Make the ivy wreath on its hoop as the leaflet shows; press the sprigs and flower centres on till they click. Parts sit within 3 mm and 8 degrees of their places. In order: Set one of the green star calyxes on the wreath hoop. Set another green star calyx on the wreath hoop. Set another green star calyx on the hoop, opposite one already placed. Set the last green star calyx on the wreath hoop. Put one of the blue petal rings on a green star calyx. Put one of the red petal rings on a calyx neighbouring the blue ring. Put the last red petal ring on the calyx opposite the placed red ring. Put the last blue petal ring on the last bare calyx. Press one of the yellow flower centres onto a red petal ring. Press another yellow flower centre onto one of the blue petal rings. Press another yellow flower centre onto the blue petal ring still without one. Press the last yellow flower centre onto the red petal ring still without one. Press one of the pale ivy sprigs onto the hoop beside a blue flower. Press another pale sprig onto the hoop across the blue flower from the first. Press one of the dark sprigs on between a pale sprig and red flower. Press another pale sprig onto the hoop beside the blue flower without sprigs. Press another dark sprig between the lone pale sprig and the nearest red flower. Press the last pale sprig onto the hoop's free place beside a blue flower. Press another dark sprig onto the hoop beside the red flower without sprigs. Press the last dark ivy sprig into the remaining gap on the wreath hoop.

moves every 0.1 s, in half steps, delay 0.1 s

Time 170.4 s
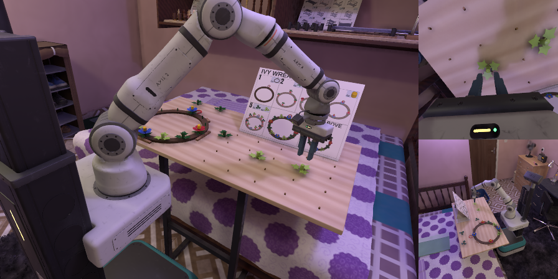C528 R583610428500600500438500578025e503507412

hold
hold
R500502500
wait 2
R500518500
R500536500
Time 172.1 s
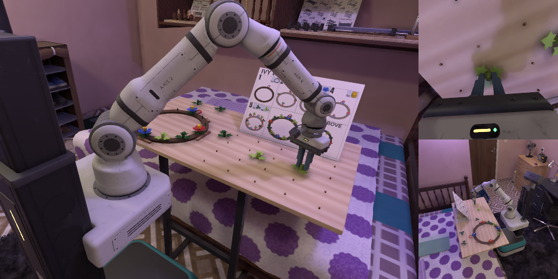C528 R584621428500600500438500579013e507511413

hold
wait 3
R500482500
R499460501
R494442506500496500500
R487438513500492500500
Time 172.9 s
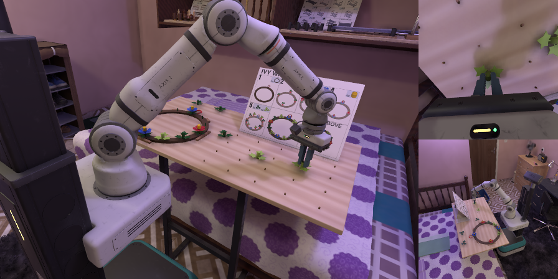C528 R584616428500600500438500579012e506509413

R474448528500486500500
R460466542500482500500
R449484559500480500500
R439496569500480500500
R434502576500480500500
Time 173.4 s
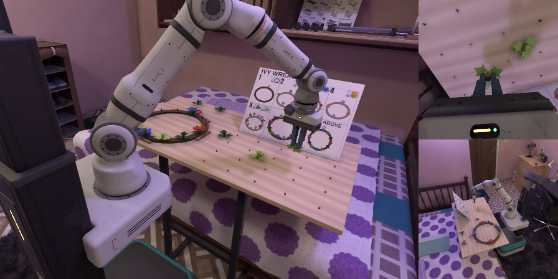C528 R575604438501600500428501570012e496502416

R431504579501480501500
R429504579501480501500
R429502579501480501500
R429502579500480500500
R430502580500480500500
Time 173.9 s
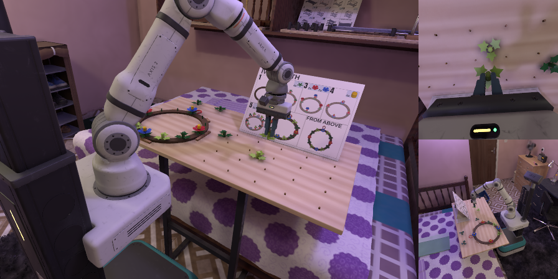C528 R556604459501600500416501555012e485497424

R430502580501480501500
R430502580501480501500
R430502580501482501500
R429502579500482500500
R429502579500480500500
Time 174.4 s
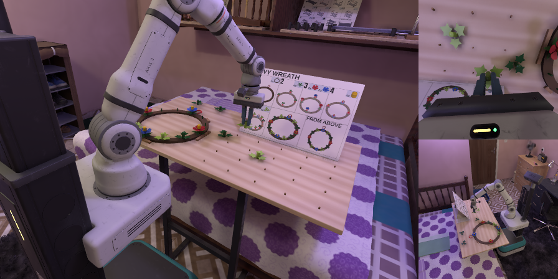C528 R537604481501600500408501539012e476495432

R430502580501480501500
R430502580501480501500
R430502580501480501500
R429502579501480501500
R431502579500480500500
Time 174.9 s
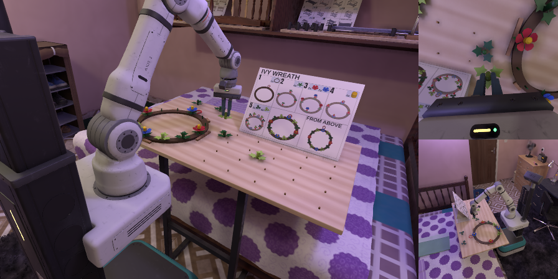C528 R518604502501600500402501521012e469495441

R431502579500480500500
R434502576501480501500
R441506566501480501500
R450510555500480500500
R464514541500484500500
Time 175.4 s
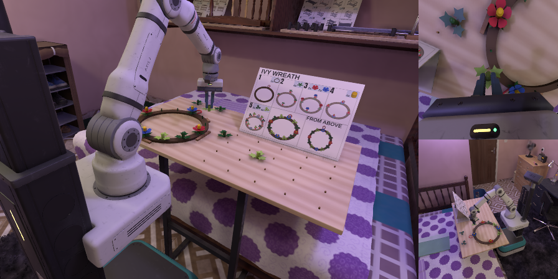C528 R500604523500600500400500502012e463499451

R476516527501486501500
R489514514501490501500
R494510506
R497506503
R499504501
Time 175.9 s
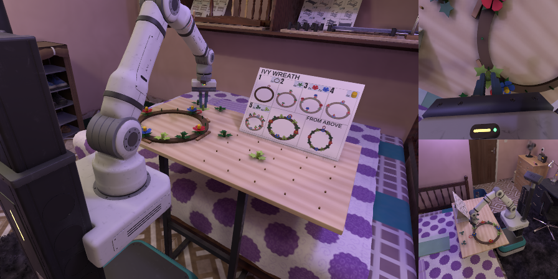C528 R494607529500600500400500491012e462502456

hold
hold
hold
R500514497
R501526496
R500528497
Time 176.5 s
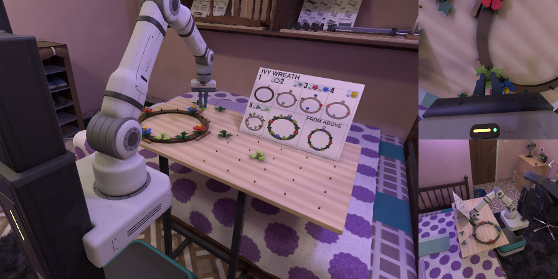C528 R493609529500600500400500491012e462502456

R499524499
R499520499
R500520500
R500524500
R500526500
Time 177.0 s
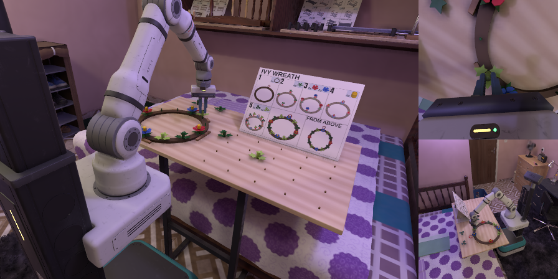C528 R493615529500600500400500491012e463504458

R500528500
R500526500
R500530500
R500532500
R500520500
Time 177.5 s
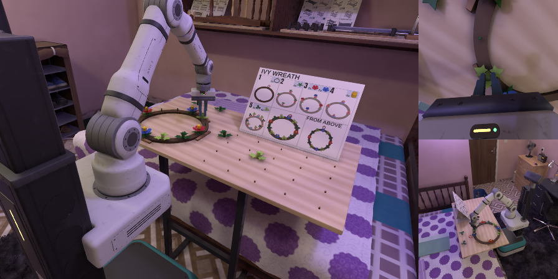C528 R493618529500600501400500491012e464505460

R500508500
R500506500
hold
hold
R500502500
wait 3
R500502500500500500514
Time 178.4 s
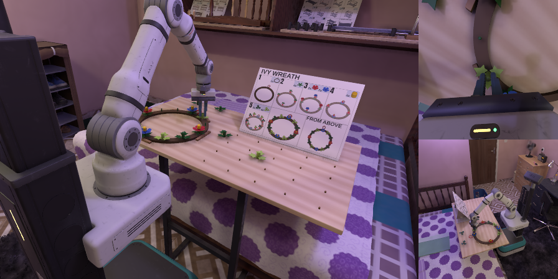C528 R493618529500600500400500491012e463505460

hold
hold
hold
R500494500
R500474500
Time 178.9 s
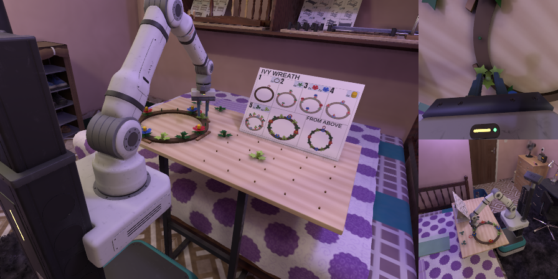C528 R493618529500600500400500491026e463505460

R501456496
R506454489
R512466477500502500500
R523484461500504500500
R534498444500506500500
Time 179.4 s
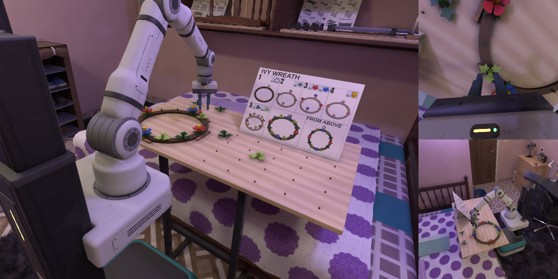C528 R495608526500600501400500492026e462501455

R544502428500506500500
R550502414497506500500
R553500409499506499500
R555500410500506500500
R552500416500506500500
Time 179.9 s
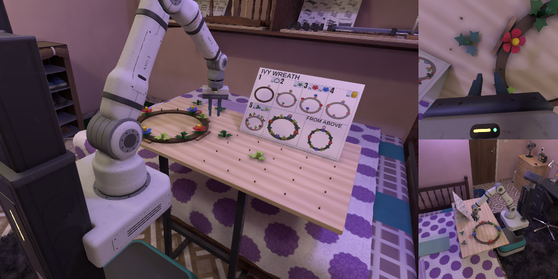C528 R508608504500600501400500497026e465495443

R544504425499506499500
R533510442499506499500
R523514461
R514514477499504501500
R507512490
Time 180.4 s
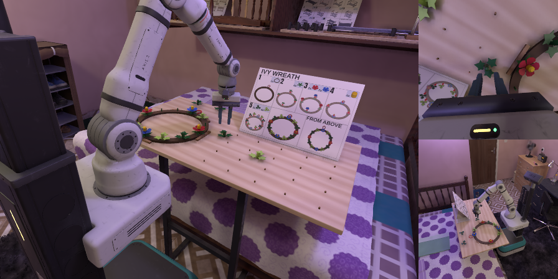C528 R518609488500600501400500502026e469493435

R503508497499502499500
R500506500
hold
R500502500
hold
hold
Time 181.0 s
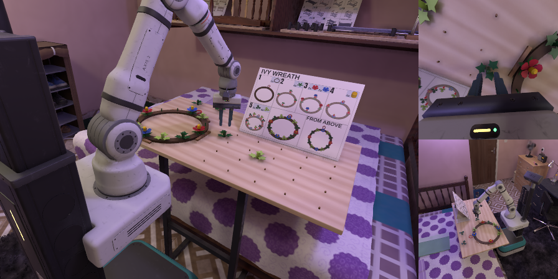C528 R519610488501600500400501503026e470493435

R500518500
R501534501
R501542501
R500540500
R500530500
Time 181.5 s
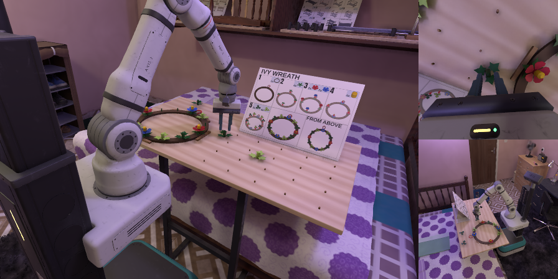C528 R519617488500600500400500503026e472495437

R500518500
R499510499
hold
R500502500
R500500500500500500474
hold
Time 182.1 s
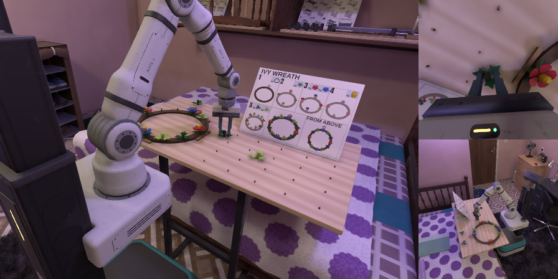C528 R519620488501600500400501503026e474497439

R500502500
hold
hold
hold
hold
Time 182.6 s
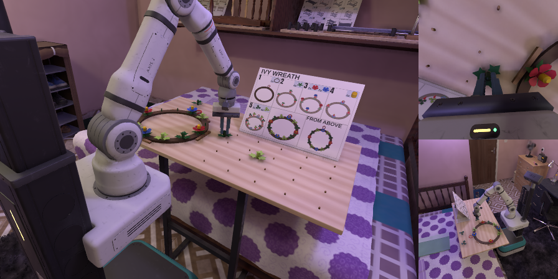C528 R519620488501600500400501503012e474497439

hold
R500482500
R499460501
R491444506500504500500
R481442518500508500500
R463452539500512500500
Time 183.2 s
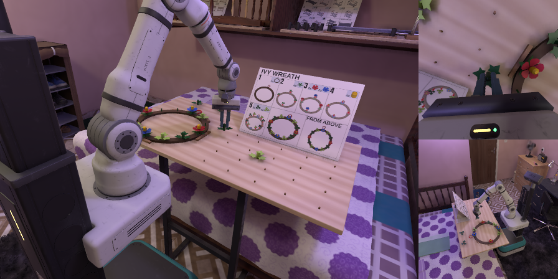C528 R517611489501600500400501506012e470494436

R444466558501516501500
R433488569501518501500
R433504569501518501500
R444514555500516500500
R463514536500512500500
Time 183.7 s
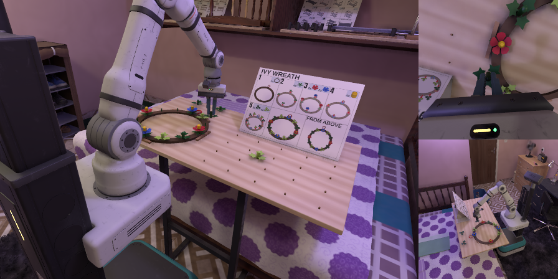C528 R502605505501600500402501521012e462493439

R480512520501508501500
R493512510
R497508503500502500500
R500506500
hold
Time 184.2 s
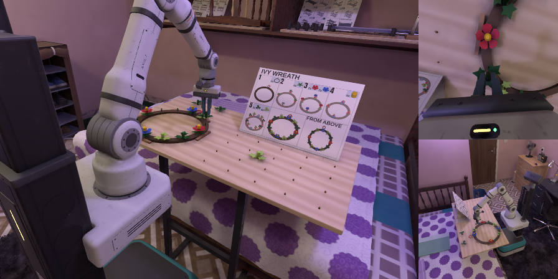C528 R498607509501600500403501526012e461494443

hold
hold
R499514499
R499528499
R499530499
R500522500
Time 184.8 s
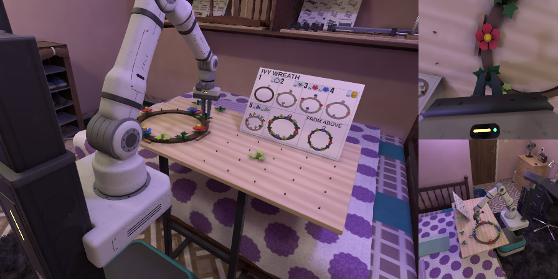C528 R498610509501600500403501526012e462495445

R500520500
R500522500
R500524500
R500532500
R501534501
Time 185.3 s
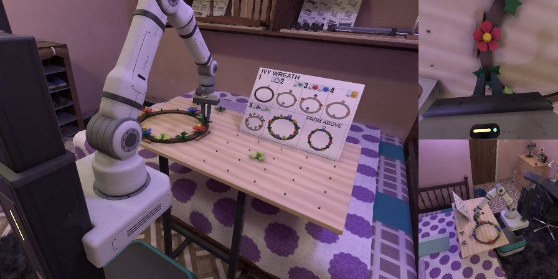C528 R498615509501600500403500526012e463497447

R500526500
R500532500
R500534500
R500522500
R500506500
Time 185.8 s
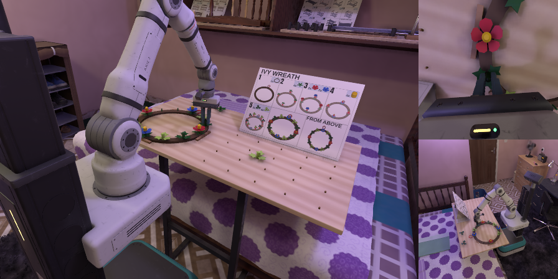C528 R498619509501600501403501526012e464498449

R500504500
hold
hold
R500504500500500500514
hold
hold
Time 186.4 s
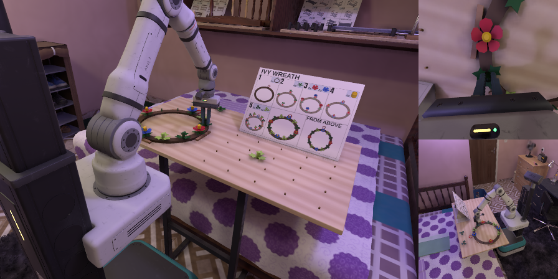C528 R498619509501600500403500526012e464498448

hold
hold
hold
R499492499
R499468499
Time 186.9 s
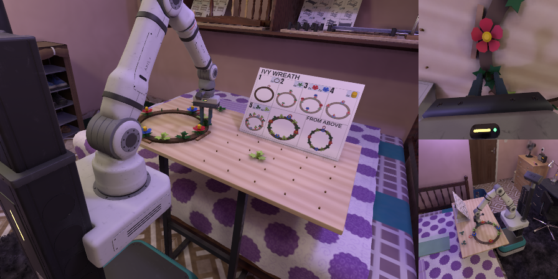C528 R498618509501600500403501526025e464498448

R501452496500502500500
R507454490
R519470479500504500500
R530486465500508500500
R541498448500510500500
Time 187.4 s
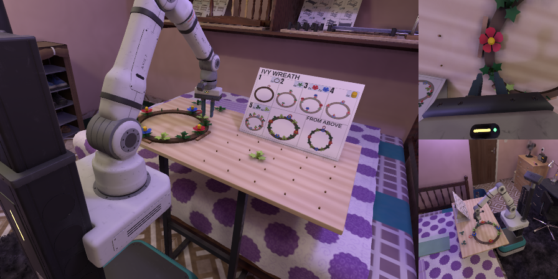C528 R500608505501600500404501529026e462494442

R554502435500508500500
R561502426500508500500
R563502421500508500500
R564500420500508500500
R566502419499510499500
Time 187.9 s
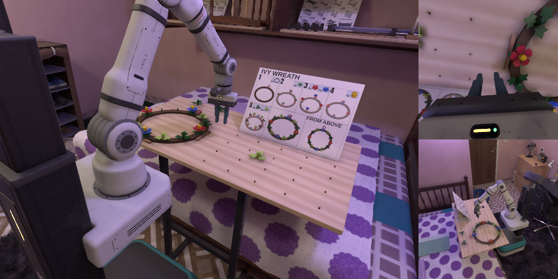C528 R516608487500600501407500536026e466491434

R567502420499510499500
R567502420500508500500
R566502419500508500500
R566502419497508500500
R563500424497508500500
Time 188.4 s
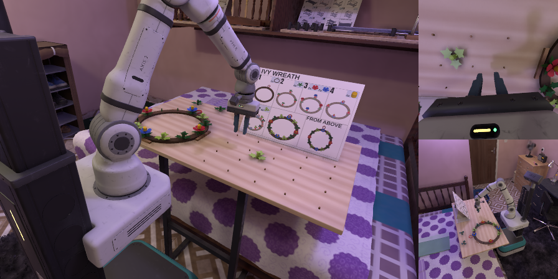C528 R534608464500600501410499544026e473491425

R560500430499510499500
R550504440499510499500
R539510454499508499500
R524516471499508499500
R514516483
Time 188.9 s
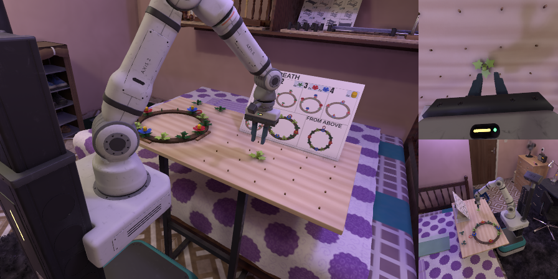C528 R547608448500600500414500551026e480493419

R507512493500502500500
hold
R499504499
hold
R500502500
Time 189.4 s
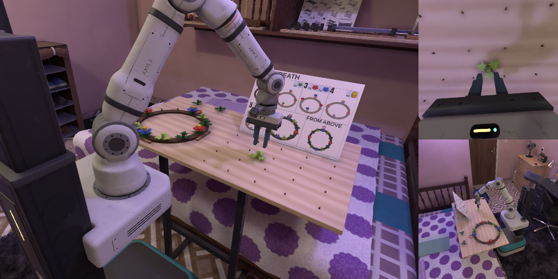C528 R549610447500600500415500553026e482494419

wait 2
R500518500
R500536500
R500544500
R500540500
R500530500
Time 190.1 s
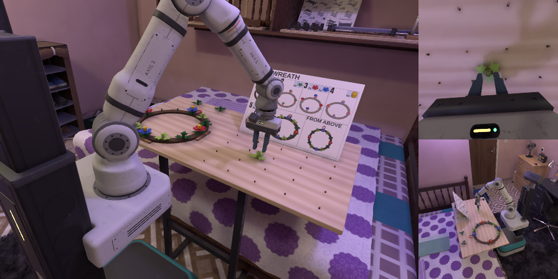C528 R549616447500600500415500553026e485496420

R500520500
hold
hold
R500502500500500500474
hold
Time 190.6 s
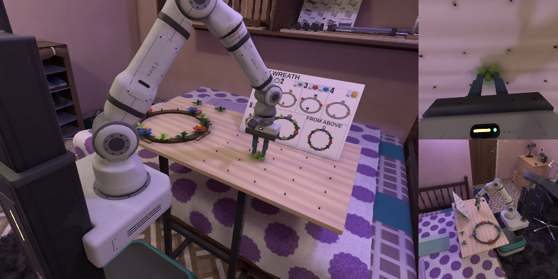C528 R549620447500600500415500553026e487497421

hold
hold
hold
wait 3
R500482500
R499460501
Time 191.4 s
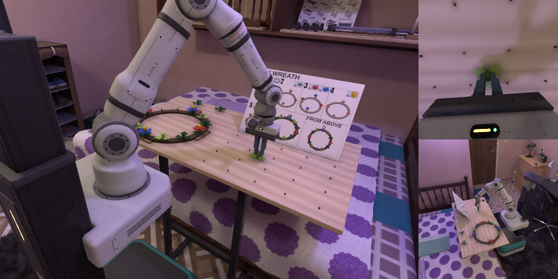C528 R549620447500600500415500553012e487497421

R494444506
R487440513500496500500
R476450529500494500500
R463466545500492500500
R450484560500492500500
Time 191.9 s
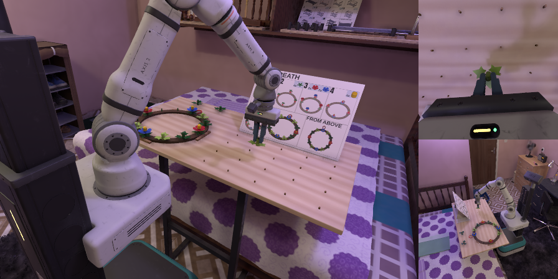C528 R546606450501600500414500551012e478492419

R440496570500492500500
R433502577500492500500
R430504580501490501500
R430504583501490501500
R431502584501492501500
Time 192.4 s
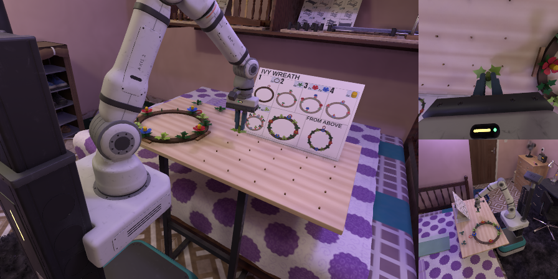C528 R529604469501600500410501543012e470490425

R430502583501492501500
R431502581501492501500
R431502581501492501500
R431504581500492500500
R430502583500490500500
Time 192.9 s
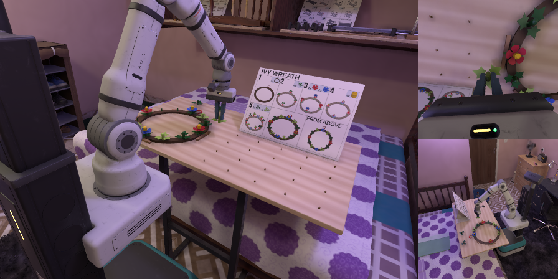C528 R510604492501600500407501536012e464490433

R431502584501490501500
R433502583501492501500
R431502581501492501500
R430502583501492501500
R430502583501492501500
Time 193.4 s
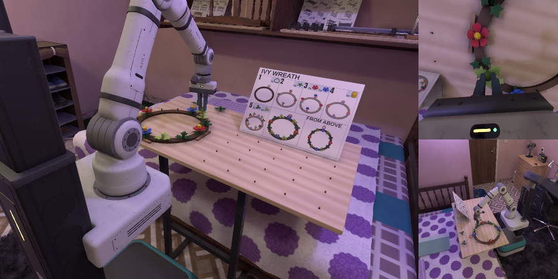C528 R491604514501600500404501528012e458494444

R430502583500492500500
R431502581500490500500
R433502580501490501500
R436502577501492501500
R441506569501492501500
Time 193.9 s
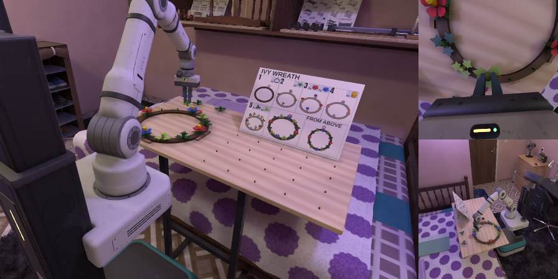C528 R472604537500600500402501520012e452501458

R450510558500492500500
R466514542500492500500
R477516528503494500500
R489514514503496500500
R494510506
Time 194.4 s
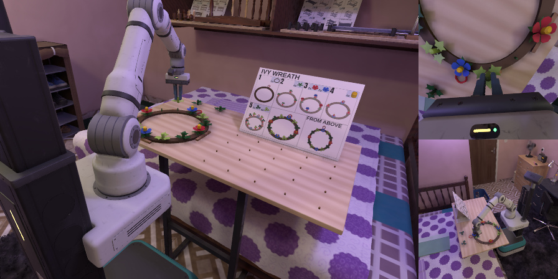C528 R461607551500600500401500513012e448508467

R499508501
hold
hold
R500502500
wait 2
R500514500
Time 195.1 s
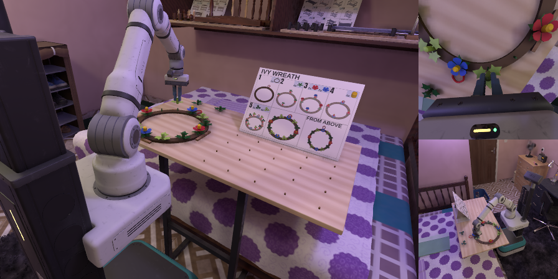C528 R460608551501600500401500513012e448509468

R500526500
R500530500
R500524500
R501520499
R500520500
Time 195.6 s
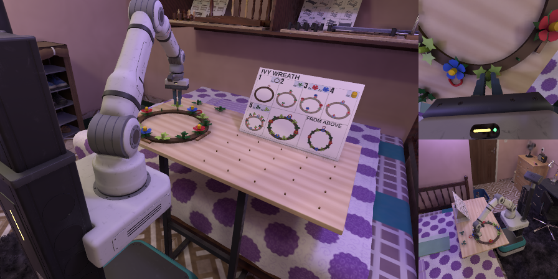C528 R460613551501600500401500513012e448510470

R500524500
R500528500
R500538500
R500526500
R499530501
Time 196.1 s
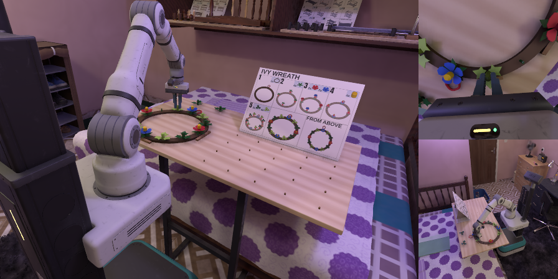C528 R460618551501600501401500513012e448512472

R499534501
R500522500
R500508500
R500506500
hold
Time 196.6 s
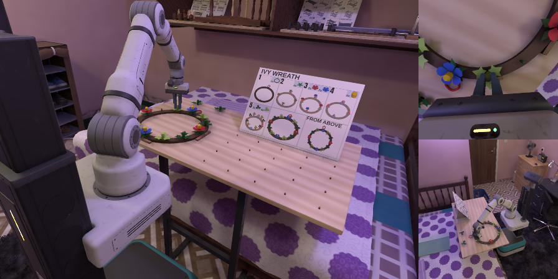C528 R460619551501600501401500513012e448512472

hold
R500502500500500500500
hold
hold
hold
R500502500500500500514
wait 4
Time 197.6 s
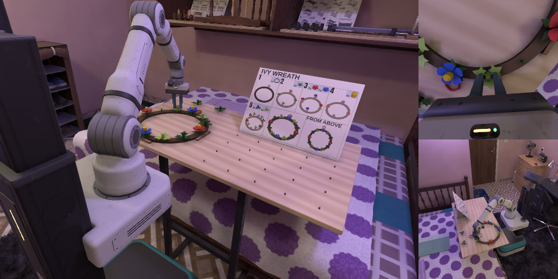C528 R460619551501600501401500513025e448512472

hold
R500494500
R500472500499500501500
R501454501
R506452509500504500500
R515464521501508499500
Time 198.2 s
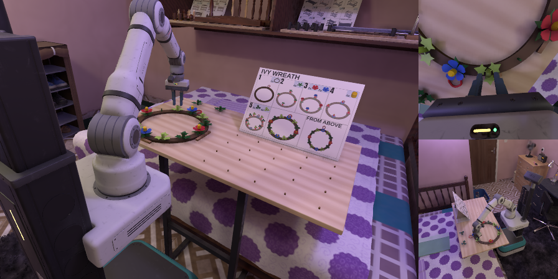C528 R460613552500600500401500513026e448511470

R531482540504510499500
R546496558504512499500
R559502577504514499500
R567502585506514500500
R566500584506514500500
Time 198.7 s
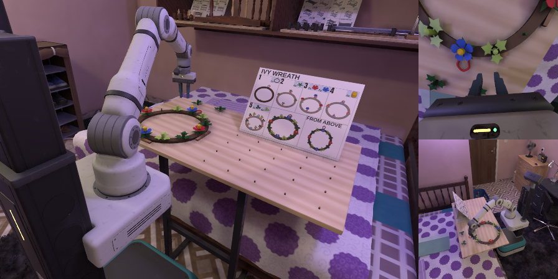C528 R470607564501600503403501523026e452518476

R559502574506514497500
R545510560506514497500
R532514541504514499500
R518514524504510499500
R508512511
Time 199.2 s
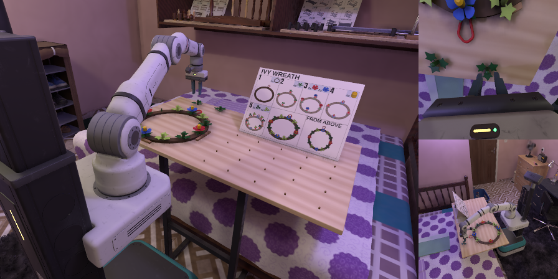C528 R484609582503600507406500535026e460540488

R503506503501502499500
R501504501
hold
hold
hold
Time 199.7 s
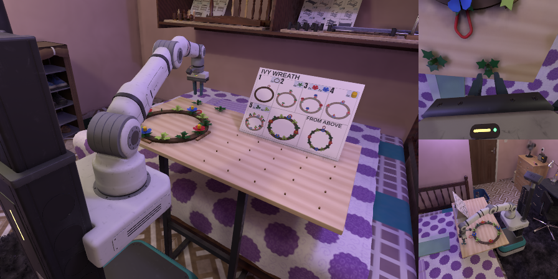C528 R485610584504600508407500538026e460542490

R499520499
R499536499
R499544499
R499542499
R500532500
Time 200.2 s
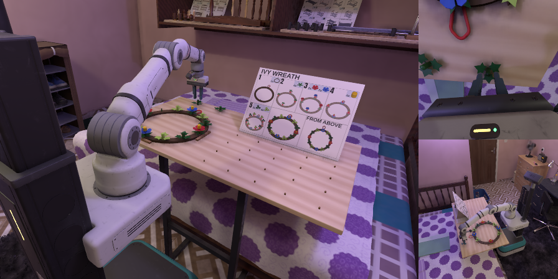C528 R485617584504600508407500538026e460544490

R500520500
R500508500
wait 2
R499502499500500500474
hold
R500502500
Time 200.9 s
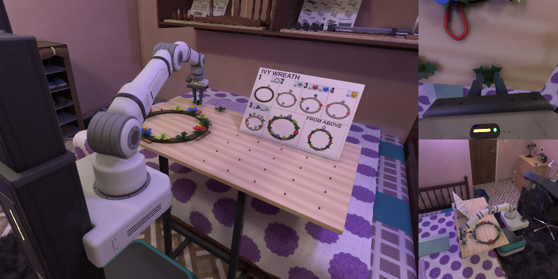C528 R485621584504600508407500538026e461545491

hold
hold
hold
hold
hold
R500480500
